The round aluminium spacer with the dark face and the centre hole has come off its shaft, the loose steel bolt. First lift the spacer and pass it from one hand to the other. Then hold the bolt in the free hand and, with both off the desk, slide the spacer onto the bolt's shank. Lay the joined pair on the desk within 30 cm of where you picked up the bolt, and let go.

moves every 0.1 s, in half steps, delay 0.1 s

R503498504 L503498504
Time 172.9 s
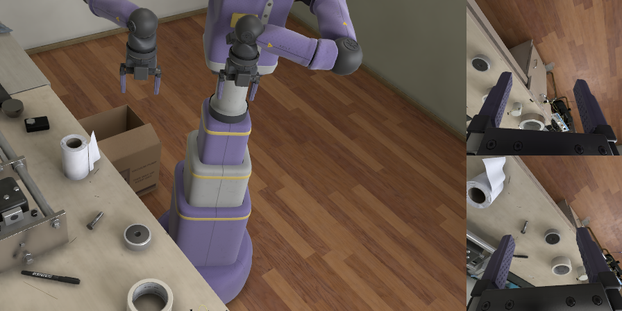C543 R470698497500600500599500514068e436657541 L528691494500600500599500513068e583650492

hold
Re499506496 Le498504498
R500498502e499512494 Le497508496
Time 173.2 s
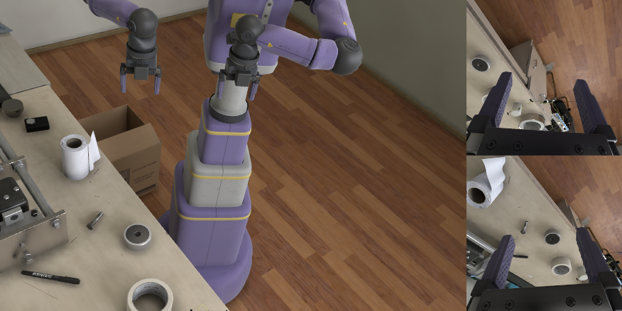C543 R470698497500600500599500514068e436657541 L528691494500600500599500513068e583650492

R500500502e499510494 L502500502
hold
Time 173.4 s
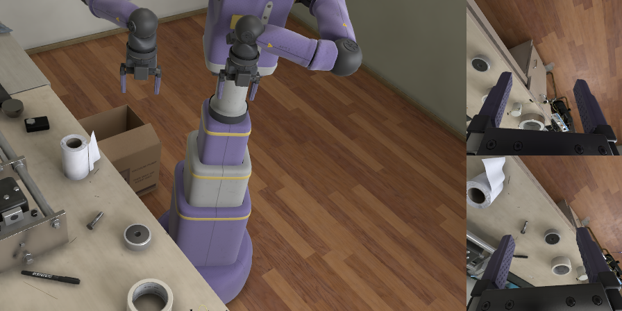C543 R470698497500600500599500513068e436659541 L528691494500600500599500513068e583651492

hold
hold
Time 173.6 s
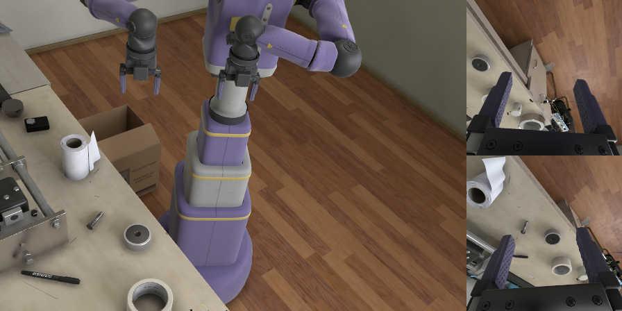C543 R470698497500600500599500513068e436659541 L528691494500600500599500513068e583651491

R503502504 L501502504
R502510502e501516496 L501510504e498516500
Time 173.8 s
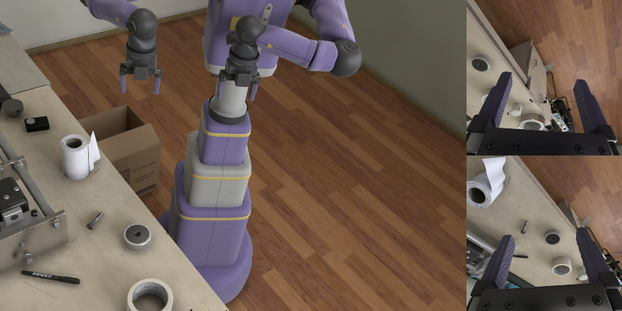C543 R470698497500600500599500513068e436659541 L528691494500600500599500513068e583651491

R500518502e506538497 L502520502e498530500
R500528502e510556498 L502528502e498540498
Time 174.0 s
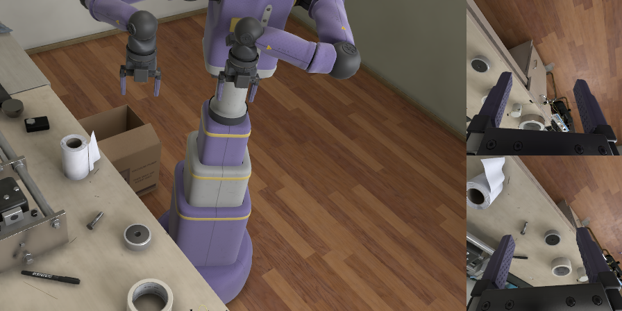C543 R470700497500600500599500513068e436661541 L528693494500600500599500513068e583652491

R500538502e512564498 L502536502e498546498
R500546502e510562497 L502546502e498552498
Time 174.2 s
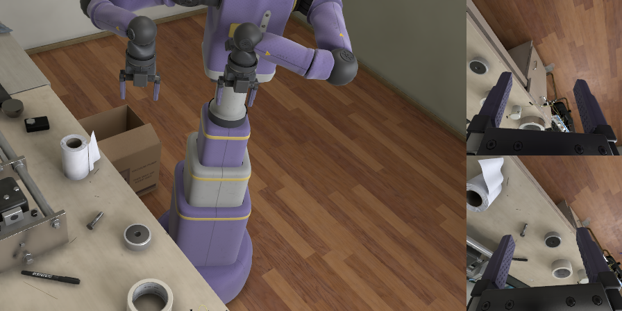C543 R470704497500600500599500513068e437667541 L528697494500600500599500513068e583657491

R502552502502500500500e506554497 L503552504e498556500
R502550502e503546495 L501550504e498552500
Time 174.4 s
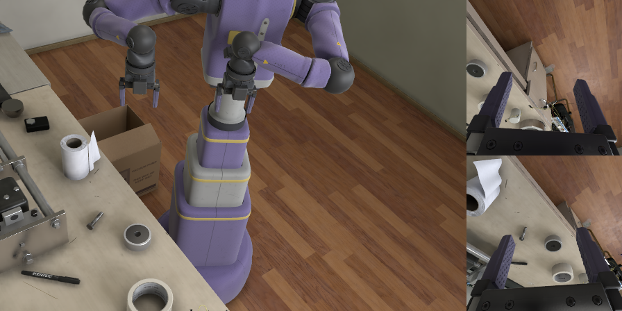C543 R470710497500600500599500513068e438674541 L528703494500600500599500513068e583663491

R500544502e499538496 L500542502e498546498
R501542504502500502500e499538494 L503538504e497546496
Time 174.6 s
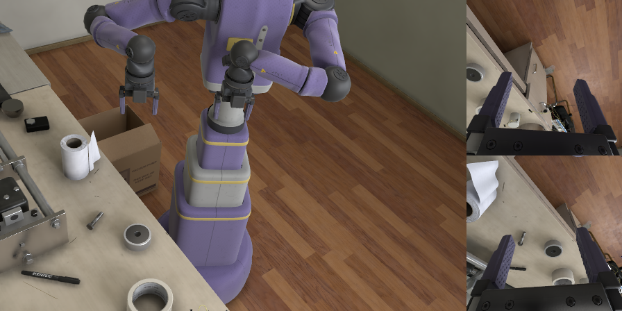C543 R470716496500600501599500514068e439680541 L528708494500600500599500513068e583669491

R503542504e499540492 L503540504e500546498
R502538502e499538494 L502538502e499544496
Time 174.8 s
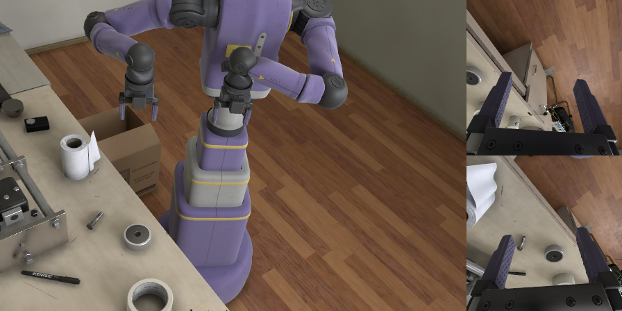C543 R470721497500600502599500514068e439684541 L528713494500600500599500513068e583674491

R502540502502500500500e499538494 L502538502e497544496
R501540504e499538494 L501538504e497544496
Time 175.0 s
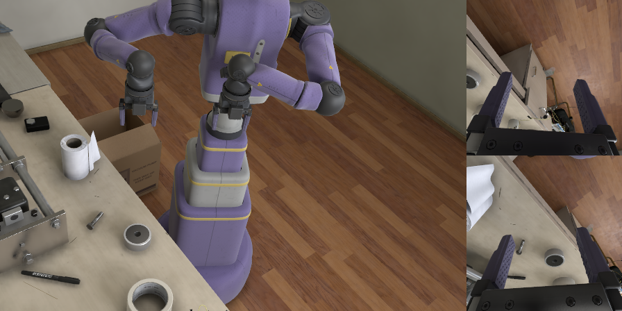C543 R470725496500600502599500514068e439689540 L528717494500600500599500513068e583679491

R500542502502500500500e499540494 L501538504e497546496
R502544502502500502500e501540494 L502540502e499546496
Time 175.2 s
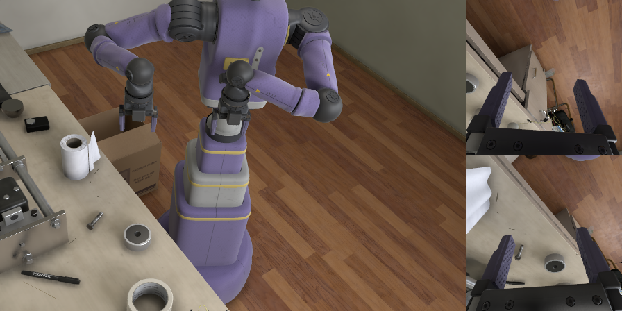C543 R470730497500600503599500514068e439693540 L528722494500600500599500513068e582684490

R502540502e499536494 L502538502e499542496
R501540504502500500500e499536496 L502538502e499542496
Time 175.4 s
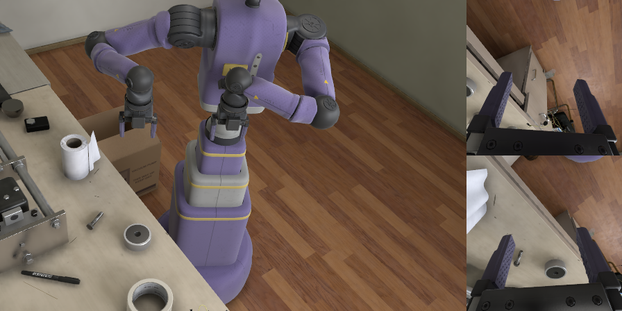C543 R470735496499600504599500513068e439698540 L528726494500600500599500513068e582689490

R501542504e499538496 L500540502e497546496
R503542504502500500500e499540492 L501538504e497546496
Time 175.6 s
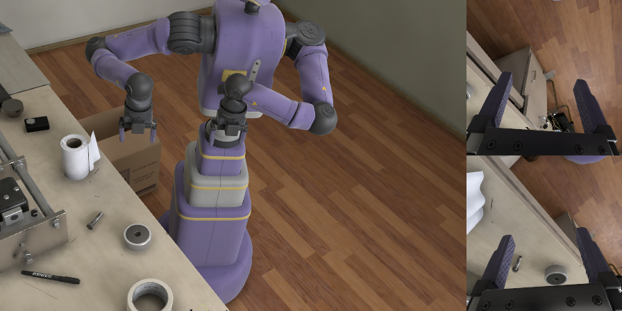C543 R470740497500600505599500513068e439702540 L528731494500600500599500513068e582694489

R502542502502500502500e498540490 L503538504e497546496
R500542502502500502500e501540492 L502540502e499546496
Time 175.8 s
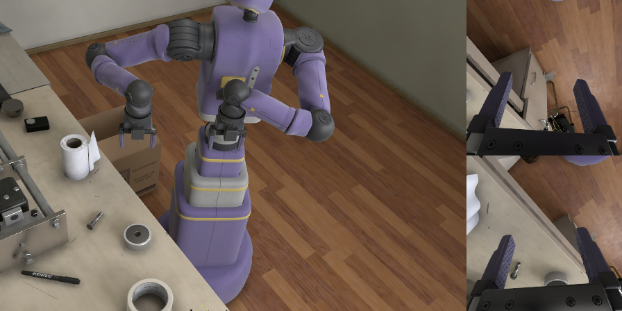C543 R470745497499600506599500513068e439706539 L528735494500600500599500513068e582699489

R501540504e499538494 L502538502e497544496
R501542504502500500500e499538492 L503538504e497546494
